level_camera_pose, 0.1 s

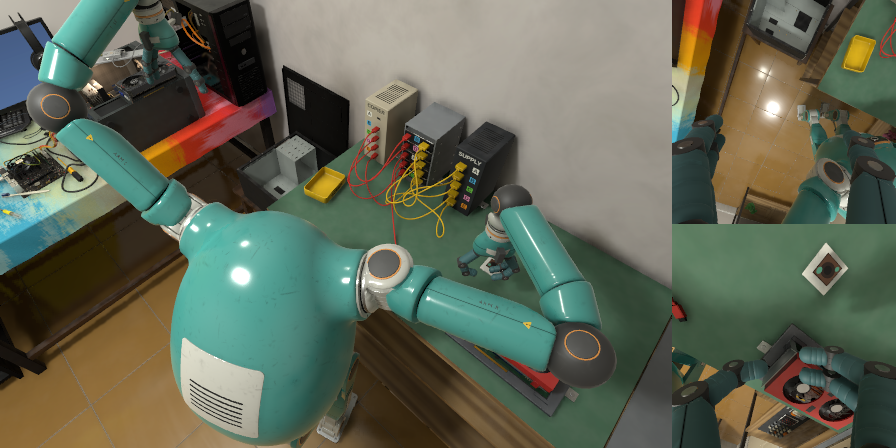R 317 815 470, -1 99 -12, 100 0 -6, 30, tips 0 -24 129, 12 23 131, -12 23 130. L -405 501 841, 0 100 0, 92 0 -39, 126, tips 0 75 145, 12 -74 147, -12 -74 147. Base. Camera 1722, -3 79 62, 100 4 0
R579704368499599488600500494030t500500500i500500500m500500500 L399625460500600500592500461126t500500500i500500500m500500500 B500500500

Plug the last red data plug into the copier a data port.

L398625460500600500592500461126 B487525515
